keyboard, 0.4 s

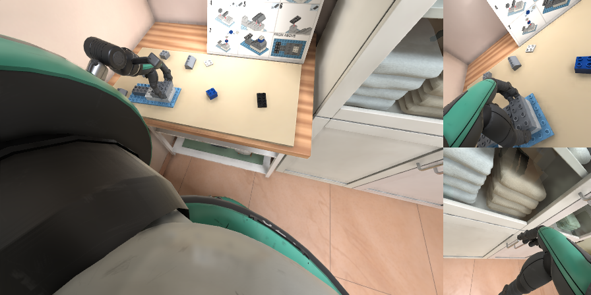R 563 350 119, 0 100 -1, 69 1 72, 96, tips 15 -12 123, 21 106 124, 4 106 125, -13 107 122, -28 104 102. L -238 405 447, 2 100 -1, -21 0 -98, 57, tips 15 -10 125, 24 -82 125, 6 -83 125, -10 -42 56, -22 -42 51. Base. Camera 465, -7 90 44, 100 8 0

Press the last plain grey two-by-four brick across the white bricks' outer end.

L> f5 x15
